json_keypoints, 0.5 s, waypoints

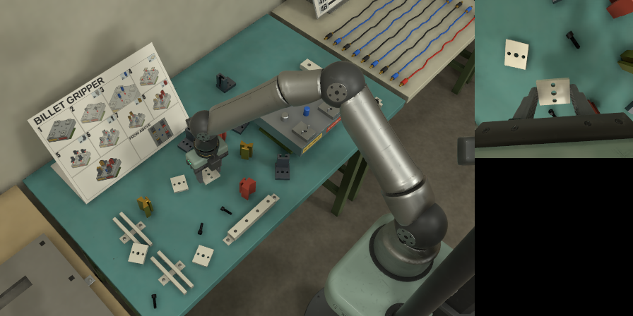R 573 187 73, 0 0 -100, -16 -99 0, 52. Base. Camera -17 663 1251, 40 -40 -82, -71 -71 0
{"arm": {"points": [573.0, 186.1, 192.9, 579.1, 221.9, 73.1, 567.8, 151.2, 72.8]}, "base": [0.0, 0.0, 0.000]}

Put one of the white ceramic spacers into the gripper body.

{"arm": {"points": [595.0, 19.1, 246.3, 616.3, 40.6, 126.1, 573.4, -3.5, 126.4]}}
